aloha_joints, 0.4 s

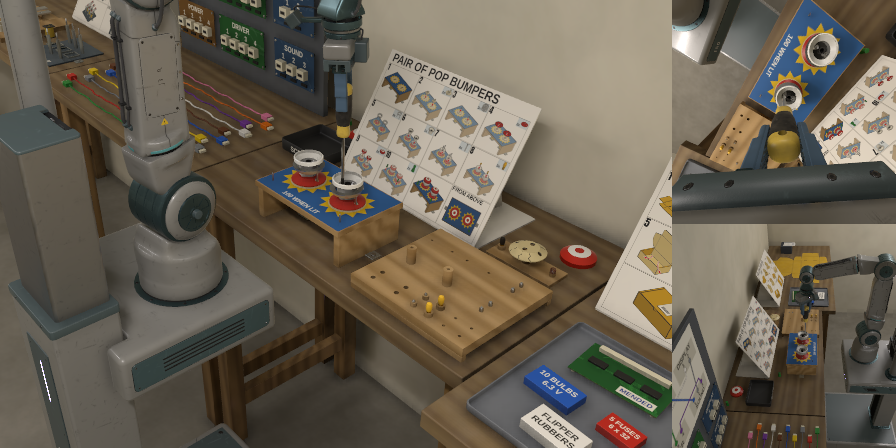R joints -6 -8 -11 113 -4 74 -132, 397 -48 272, 1 -4 -100, 79 61 -2, 31. Torso joints 510. Base. Camera -474 -1009 821, 56 63 -53, 75 -66 1
[-0.109, -0.131, -0.199, 1.969, -0.071, 1.284, -2.298, 0.28, 0.510, 0.000, 0.000, 0.000]

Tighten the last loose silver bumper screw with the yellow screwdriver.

[-0.116, -0.133, -0.208, 1.984, -0.070, 1.263, -2.404, 0.20, 0.510, 0.000, 0.000, 0.000]
